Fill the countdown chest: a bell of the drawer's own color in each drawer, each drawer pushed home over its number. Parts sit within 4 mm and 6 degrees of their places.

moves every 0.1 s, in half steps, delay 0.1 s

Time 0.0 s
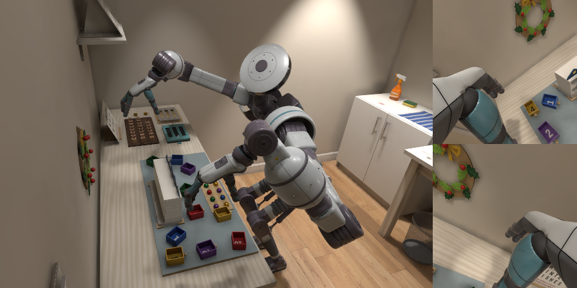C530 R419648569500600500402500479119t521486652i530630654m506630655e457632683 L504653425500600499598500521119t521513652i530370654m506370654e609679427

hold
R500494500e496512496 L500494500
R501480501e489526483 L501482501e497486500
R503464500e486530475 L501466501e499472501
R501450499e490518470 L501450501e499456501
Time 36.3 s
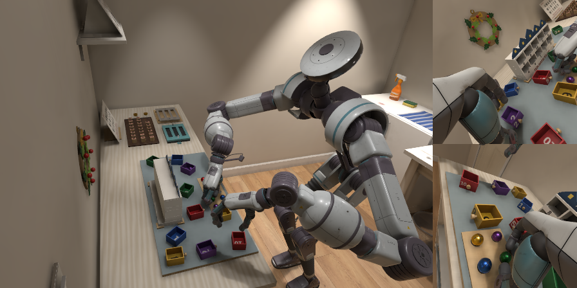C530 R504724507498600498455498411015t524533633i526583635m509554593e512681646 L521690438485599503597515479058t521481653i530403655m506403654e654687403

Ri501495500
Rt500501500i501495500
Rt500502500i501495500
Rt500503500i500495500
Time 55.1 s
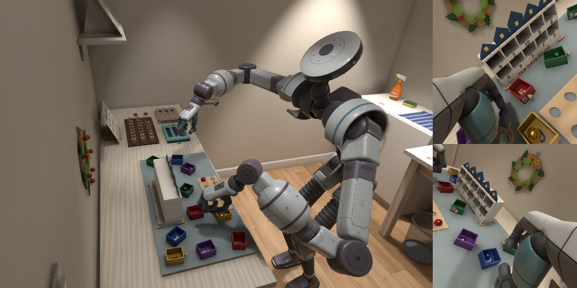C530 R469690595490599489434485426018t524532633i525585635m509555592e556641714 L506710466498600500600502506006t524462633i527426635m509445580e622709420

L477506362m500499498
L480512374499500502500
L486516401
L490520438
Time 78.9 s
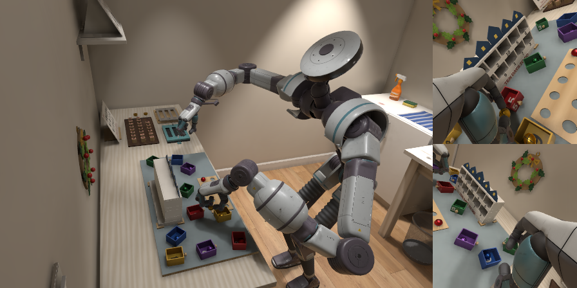C530 R469691595490599489434485426018t524532633i525585635m509555592e556641714 L502710472497600501598503480006t524462634i527426636m509445579e619702416

L463502366
L454502370
L440502380
L425500394
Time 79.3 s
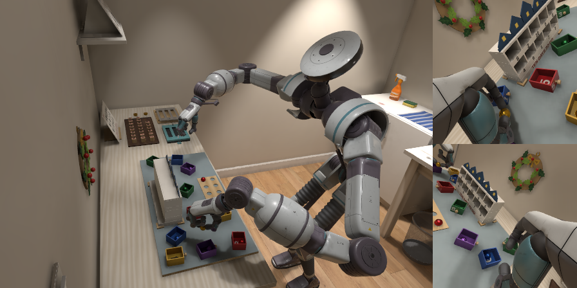C530 R469690595490599489434485426018t524532633i525585635m509555592e556641714 L496710449497600501598503480006t524462634i527426636m509445579e624696410

L411502411497500501500
L406508426
L420514447
L449518469
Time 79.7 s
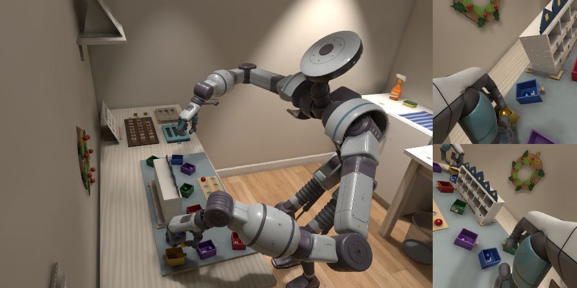C530 R469691595490599489434485426018t524532633i525585635m509555592e556641714 L478711428498600501598503480006t524462634i527426636m509445579e613693412

L475516486
L491510495
hold
hold
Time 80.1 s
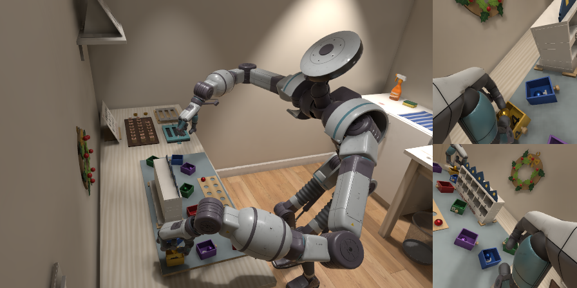C530 R469690595490599489434485426018t524532633i525585635m509555592e556641714 L473714425497600500598503480006t524462634i527426636m509445579e607693414

hold
hold
hold
L499504502
L497510501
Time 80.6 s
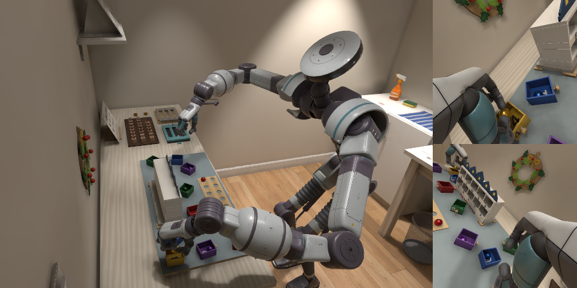C530 R469691595490599489434485426018t524532633i525585635m509555592e556641714 L473714425497600500598503480006t524462634i527426636m509445579e607693414

L497514503
L497514501t501497499i501504498
L499510502t500499499i500501499
L500506500t500501500i500499500
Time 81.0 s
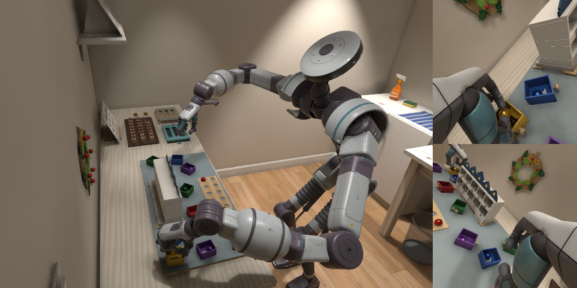C530 R469691595490599489434485426018t524532633i525585635m509555592e556641714 L472717425497600500598503480006t524462634i527426636m509445579e607694415

hold
L500498500t500501500i500499500
Lt500502500i500498500m500500501
Lt500504500i499494500m500501506
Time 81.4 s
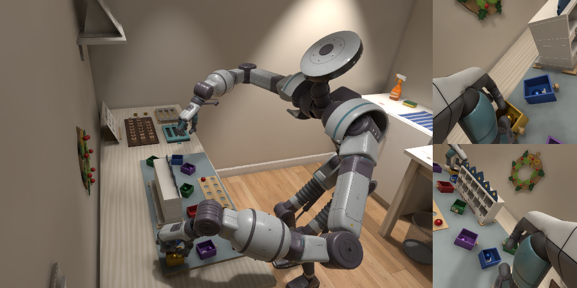C530 R469691595490599489434485426018t524532633i525585635m509555592e556641714 L472717425497600500598503480007t524463633i527425636m509445579e607694415

Lt500508501i499491499m500502509
Lt500506500i499492499m500501509
Lt500502500m500500507
Lm500499505
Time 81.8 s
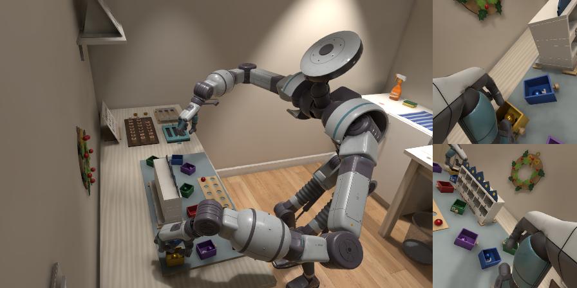C530 R469691595490599489434485426018t524532633i525585635m509555592e556641714 L472717425497600500598503480018t524470634i526416635m509447589e607694415

hold
L502492501
L503478503
L513462517500502500500
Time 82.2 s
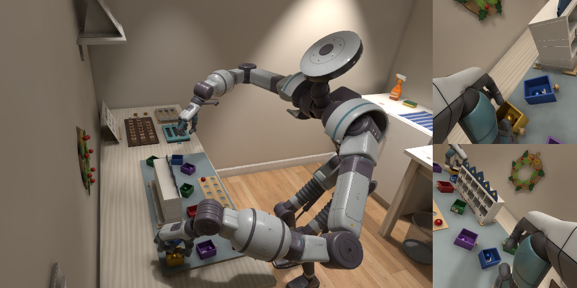C530 R469691595490599489434485426018t524532633i525585635m509555592e556641714 L473716425497600500598503480018t524468634i526415635m509446593e607694415

L528450538
L546450565501504498500
L566460590501504498500
L578478605501504498500e544506487
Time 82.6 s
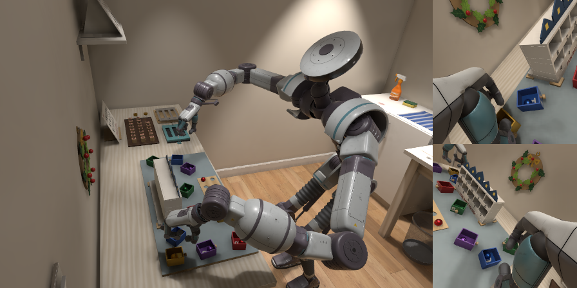C530 R469691595490599489434485426018t524532633i525585635m509555592e556641714 L477708432497600500598503479018t524468634i526415635m509446593e609692413

L580490610500506500500
L580500610503506499500
L580506612503506499500
L579510614503506499500
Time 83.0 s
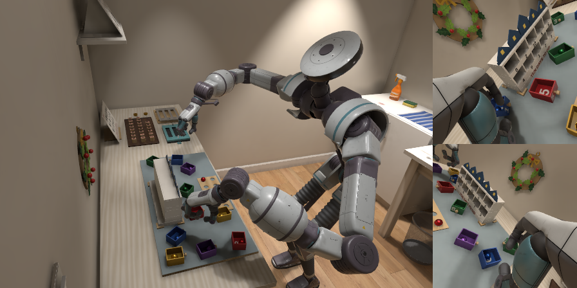C530 R469691595490599489434485426018t524532633i525585635m509555592e556641714 L495705456497600500597503475018t524468634i526415635m509446593e618694411

L574512616501506498500
L566512620501506496500
L556514625
L543514629503506499500
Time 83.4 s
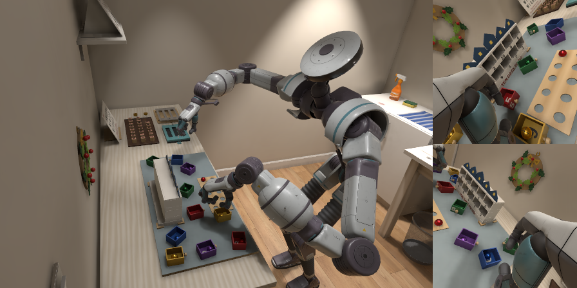C530 R469690595490599489434485426018t524532633i525585635m509555592e556641714 L509707480497600500596503472018t524468634i526415635m509446593e622699413

L529516633
L505516634501506498500
L480518634
L455518628
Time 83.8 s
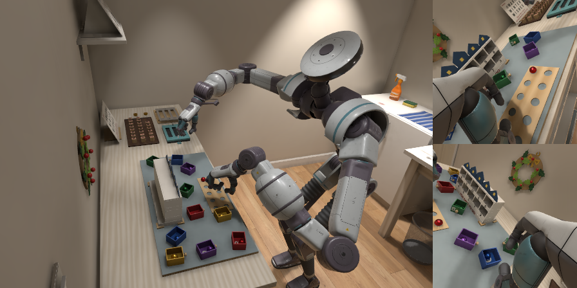C530 R469690595490599489434485426018t524532633i525585635m509555592e556641714 L513710506498600500595502469018t524468634i526415635m509446593e612708423

L438518621500502500500
L433516611
L433516603
L447516582501502503500e440506563
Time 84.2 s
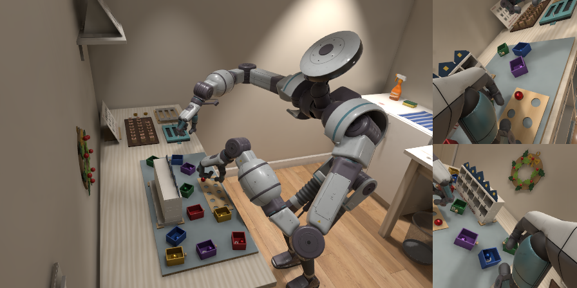C530 R469691595490599489434485426018t524532633i525585635m509555592e556641714 L501714530499600500595501468018t524468634i526415635m509446593e592715442

L464514554
L479510525
L490504511
hold
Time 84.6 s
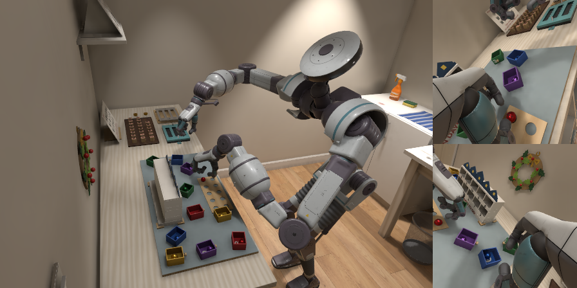C530 R469691595490599489434485426018t524532633i525585635m509555592e556641714 L494716540498600501594502467018t524468634i526415635m509446593e583715452

L500502500
hold
hold
hold
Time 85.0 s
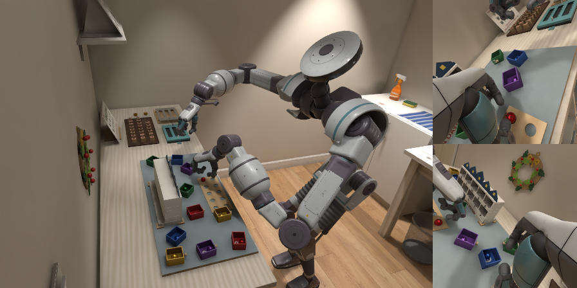C530 R469691595490599489434485426018t524532633i525585635m509555592e556641714 L494717540498600501594502467018t524468634i526415635m509446593e583716452

L500506500
L497514501
L497528501
L497536501
L498534499
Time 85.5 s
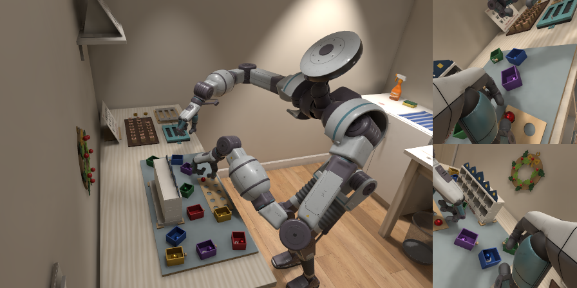C530 R469691595490599489434485426018t524532633i525585635m509555592e556641714 L494719540498600501594502467018t524468634i526415635m509446593e584717452

L498524499t500498500i500501500
L500512500t500495500i500505501
L500506500
Li500505500
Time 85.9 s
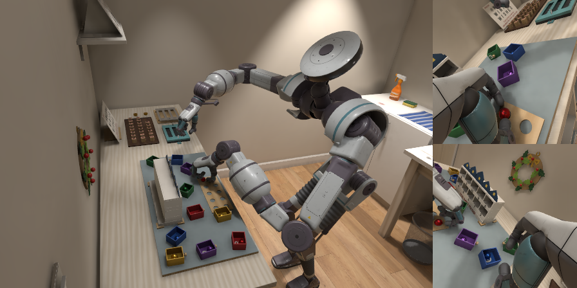C530 R469691595490599489434485426018t524532633i525585635m509555592e556641714 L494724540498600501594502467015t524467633i526416635m509446593e587719452

Li501506500
Lt500499500i501506500
Lt500498500i501505500
Lt500497500i501506500
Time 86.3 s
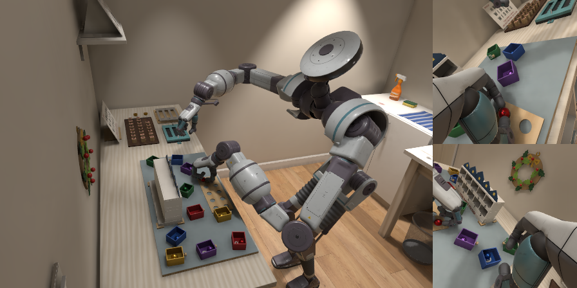C530 R469691595490599489434485426018t524532633i525585635m509555592e556641714 L493725540498600501594502467008t524463634i527424636m509446593e587719452

Lt500501499i500502499
Lt500499498i500503498m500500498
Lt500497498i500503497m500501496
hold
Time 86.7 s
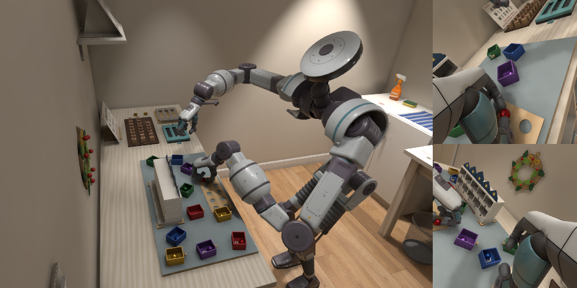C530 R469691595490599489434485426018t524532633i525585635m509555592e556641714 L493725540498600501594502467007t524464633i527427635m509446592e587719452

L501494498t501495499i501504499m500500496
L501480496499502502500m500500496
L498464480499506502500m500500496
L494454458500514500500m500500496
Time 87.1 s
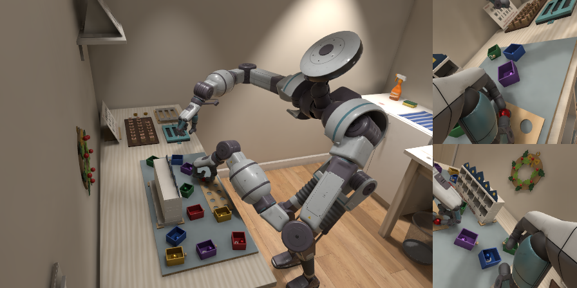C530 R469691595490599489434485426018t524532633i525585635m509555592e556641714 L494723540497600501594503467006t524462633i527426636m509446587e587718452

L490458427501522498500
L487468397501532498500i500505498m500500496
L485480376500540500500
L484486367500542500500
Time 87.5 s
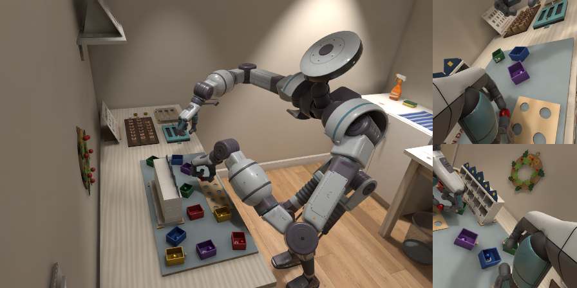C530 R469691595490599489434485426018t524532633i525585635m509555592e556641714 L492715527498600501589502454006t525462633i527427636m509446583e588711442

L483488364500542500500m500499498
L480488365501542498500
L483492375501540498500
L485498390501536498500
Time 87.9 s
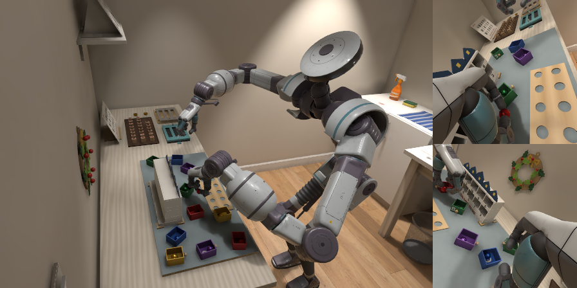C530 R469690595490599489434485426018t524532633i525585635m509555592e556641714 L489713501497600501571502430006t525462633i527427636m509445580e595701426

L489508417500526500500
L493514449500516500500
L497514476
L500510494
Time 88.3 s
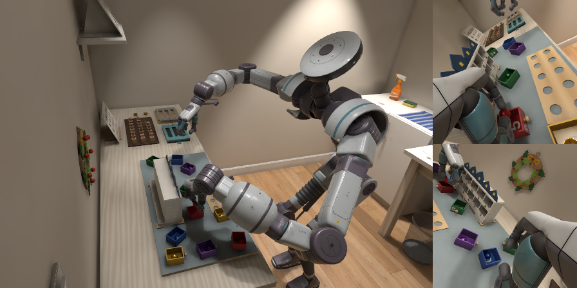C530 R469691595490599489434485426018t524532633i525585635m509555592e556641714 L487713483498600502556503417006t525462633i527427636m509445579e598697421

L499504497498500499500
L500502500
hold
hold
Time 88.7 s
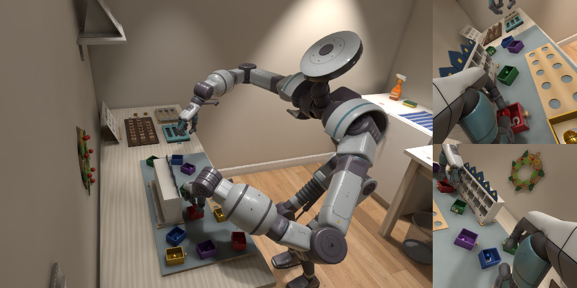C530 R469691595490599489434485426018t524532633i525585635m509555592e556641714 L487714482498600501555502417006t525462633i527427636m509445579e598697421

L500506500
L500510500
L498512499501502498500
L498512499t500497499i501504498m500499499
Lt500499499i500501499m500499500
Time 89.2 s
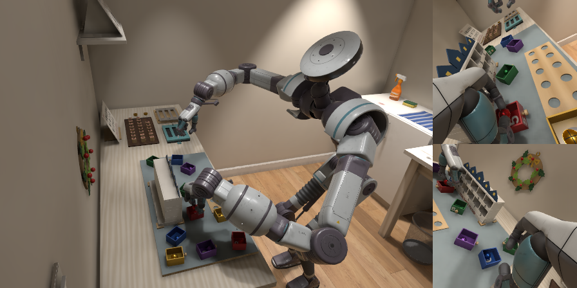C530 R469691595490599489434485426018t524532633i525585635m509555592e556641714 L487716482498600502555502417006t525462633i527427636m509445579e598697422

L500506500t500501500i500499500m500501500
L500500500m500501501
Lt500501500i500499500
Lt500502500i500498500
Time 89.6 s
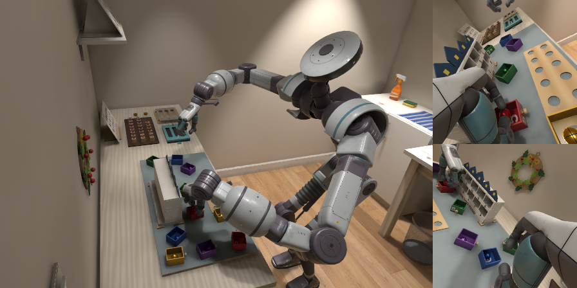C530 R469691595490599489434485426018t524532633i525585635m509555592e556641714 L486717482499600502555502416007t524463633i527426636m509445579e598697422

L500498500t500504500i499493499m500500505
Lt500507500i499491499m500500507
Li499492499m500501509
Lt500503500m500500507
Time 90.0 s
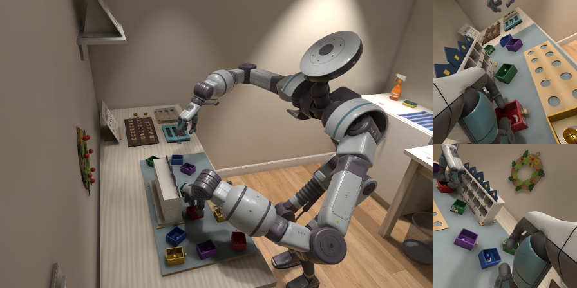C530 R469691595490599489434485426018t524532633i525585635m509555592e556641714 L486717482499600502555502416014t524467633i526420635m509446584e598697422

Lt500499500m500500506
hold
L500492500
L500478500
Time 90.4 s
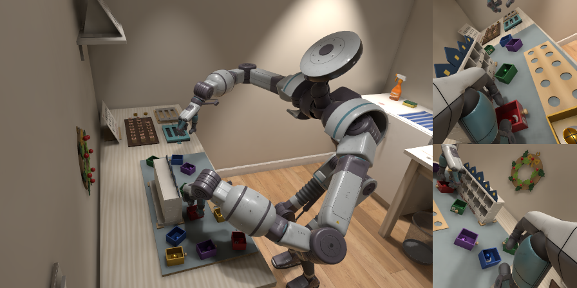C530 R469691595490599489434485426018t524532633i525585635m509555592e556641714 L486717482499600502555502416018t524469633i525416635m509446592e598697422

L500466500
L500462500
L500470500
hold
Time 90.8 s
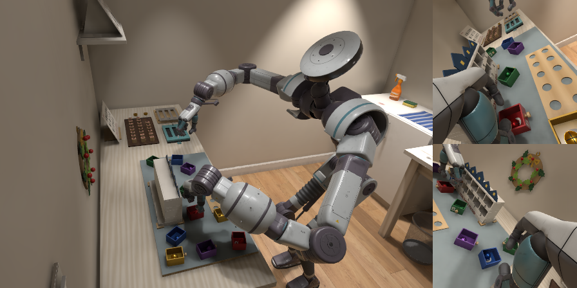C530 R469691595490599489434485426018t524532633i525585635m509555592e556641714 L486711482499600502555502416017t524468633i525415635m509446592e597695421

hold
L500500500502500501500
hold
hold
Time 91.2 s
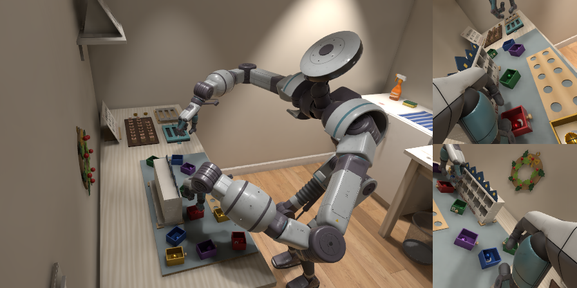C530 R469691595490599489434485426018t524532633i525585635m509555592e556641714 L486709482499600502555502416017t524468633i525415635m509446592e596695421

hold
Lt500503505i499495507
Lt500515516i497481517
Lt501531520i496466518
Lt501538513i498466510
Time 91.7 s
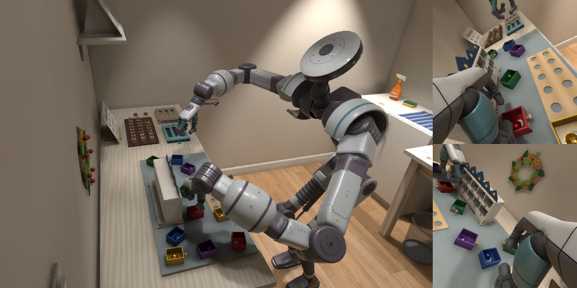C530 R469691595490599489434485426018t524532633i525585635m509555592e556641714 L487709482498600502555503416025t524473639i524408644m509446592e596695421

Lt499530504i500475501
Lt496516498i500489498
Li500496499
Lt498502499
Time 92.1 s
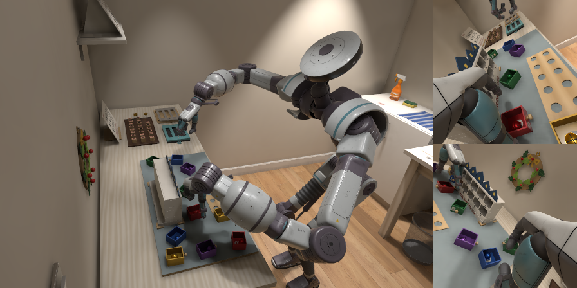C530 R469691595490599489434485426018t524532633i525585635m509555592e556641714 L487709482498600502555503416083t524512653i522371653m509446592e596695421

hold
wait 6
Lt500497501i500504501
L500498500t500490502i500510502
L502492501497500501500t500487502i500513502
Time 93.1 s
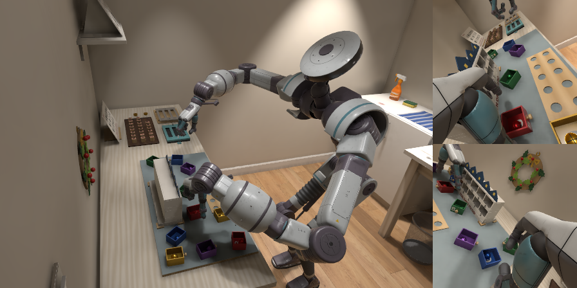C530 R469691595490599489434485426018t524532633i525585635m509555592e556641714 L487709482498600502555503416083t521512652i522373653m509446592e596695421

L503486503496502505500t500486501i500512501
L507482504493504508500t500489500i500511500
L511482506492506512500t500490500i500511500
L515484505488508517500t500491500i500511500
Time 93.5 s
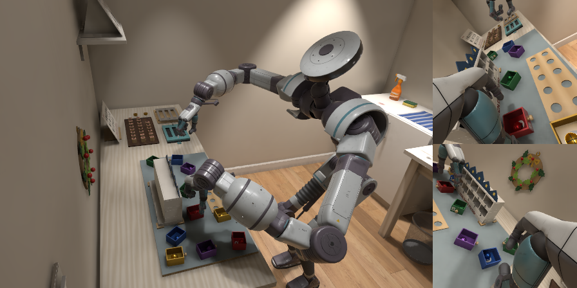C530 R469691595490599489434485426018t524532633i525585635m509555592e556641714 L487707482495600499553502415058t522496654i522389655m509446592e597694420

L518484508484510522500t500490500i500511500
L520484509484510524500t500490500i500504500
L518486508486510525500t500492500i500504500
L517490505487510521500t500498500i500503500
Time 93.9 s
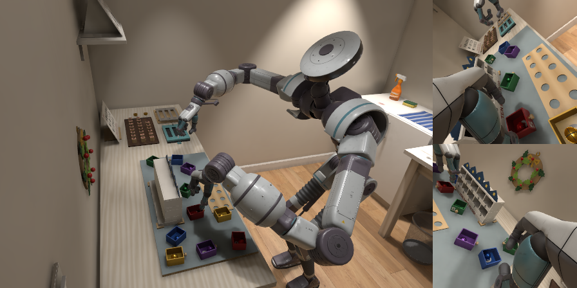C530 R469691595490599489434485426018t524532633i525585635m509555592e556641714 L490703484479597490547501412041t522485654i522400655m509446592e601693418

L513492504490508518500t500498500
L511498506493506515500i500503500
L510508503494504513500t500494499i500506499m500500497
L508516502494504511500t500499500i500501500m500500501
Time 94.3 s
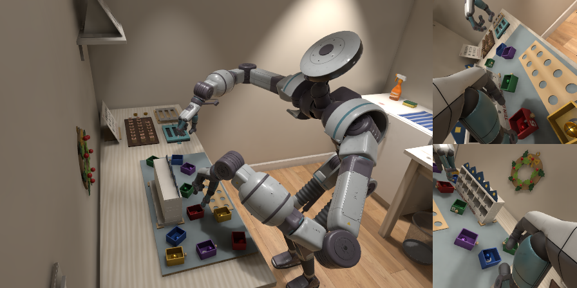C530 R469691595490599489434485426018t524532633i525585635m509555592e556641714 L492702484467593485543500410037t522482654i522403655m509446592e606694415

L508526502496504507500i500499500
L506534502496502505500
L502536501499502504500
L500532500
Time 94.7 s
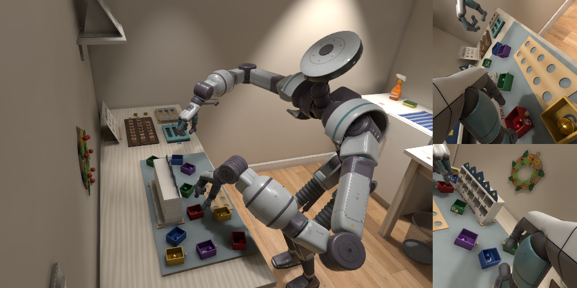C530 R469691595490599489434485426018t524532633i525585635m509555592e556641714 L493707485462591482541499409036t522481654i522404655m509446593e610696415

L500522500
L500514500
hold
hold
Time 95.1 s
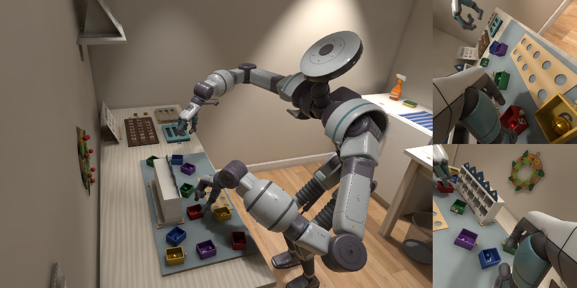C530 R469691595490599489434485426018t524532633i525585635m509555592e556641714 L493711485461591483541500409036t522481654i522404655m509446593e612698415

hold
L502514501
L502528501
L502538501
L501532498t500498500i500502500
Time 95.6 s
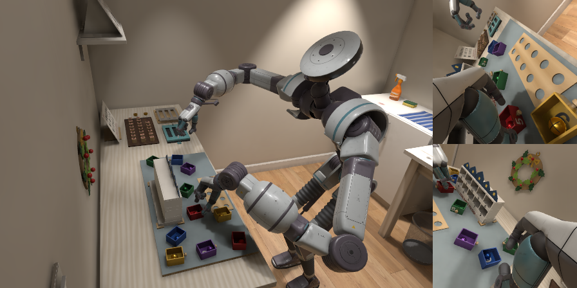C530 R469691595490599489434485426018t524532633i525585635m509555592e556641714 L493714485461591483541500409036t522481654i522404655m509446593e613699416

L501522498t500495500i500505500
L500510500
Lt499495500i500505500
Lt500495500i501505500
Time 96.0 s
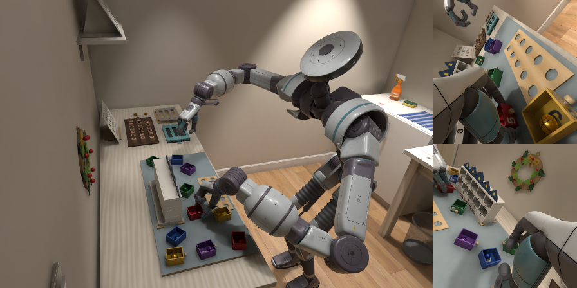C530 R469691595490599489434485426018t524532633i525585635m509555592e556641714 L493719484461591483541500409032t522478654i522407655m509446593e615700416

L500500500t500498499i500503499
Lt501491498i501509498m500500497
Lt501484497i502516497m500501496
Lt501481497i502518497
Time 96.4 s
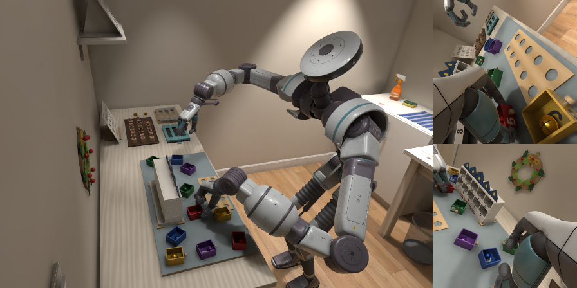C530 R469691595490599489434485426018t524532633i525585635m509555592e556641714 L493719485461591483541500409028t521476653i522410654m509446593e615700416

Lm500500496
Lt502481496i503518496m500500496
Lm500500496
L500494500m500500496
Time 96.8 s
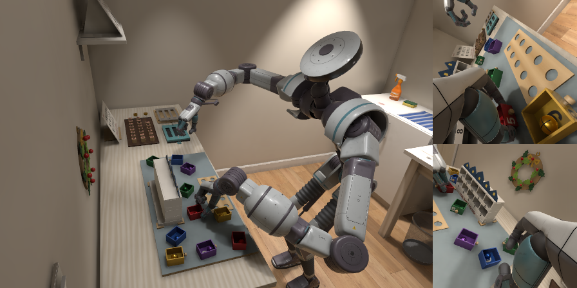C530 R469691595490599489434485426018t524532633i525585635m509555592e556641714 L493719485461591483541500409025t522474653i522411655m509446587e615700416

L499484502
L497468510t501482496m500500496
L493454521499500502500
L485446541497502501500m500499497
